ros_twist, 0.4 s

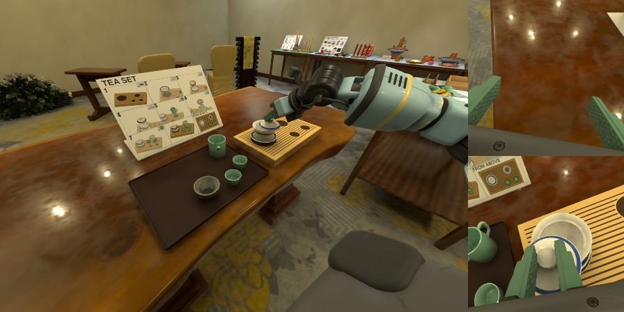R 618 -454 917, 75 0 -66, -1 -100 -1, 22. L 557 349 937, 79 -13 -60, -20 -98 -4, 105. Base. Head -33 38. Camera 233 -48 1165, 66 -43 -61, -55 -84 0

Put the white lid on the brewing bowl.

right_twist: {linear: {x: 0.031, y: -0.015, z: -0.002}, angular: {x: 0.00, y: 0.00, z: 0.00}}
right_gripper: {position: 0.007}
left_twist: {linear: {x: 0.000, y: 0.000, z: 0.000}, angular: {x: 0.00, y: 0.00, z: 0.00}}
left_gripper: {position: 0.105}
cmd_vel: {linear: {x: 0.000, y: 0.000}, angular: {z: 0.000}}
head: {pan: 0.00, tilt: 0.00}
